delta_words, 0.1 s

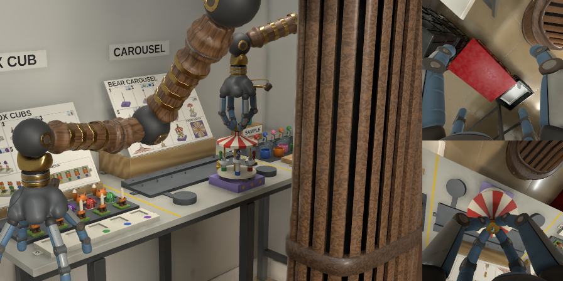R 94 467 1995, 0 100 0, -92 0 -39, 22, tips 0 -21 178, 21 -1 178, 1 20 178, -20 0 178. L -372 586 1178, 0 100 0, 76 0 65, 195, tips 0 110 179, 110 0 179, 0 -110 179, -110 0 179. Base. Camera 1487, 0 25 97, 100 0 0

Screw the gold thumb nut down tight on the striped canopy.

R right 1 up 1 near 1 cw 24 close 15t500510494i484501492m499484491r514499492 L down 1 B500500500
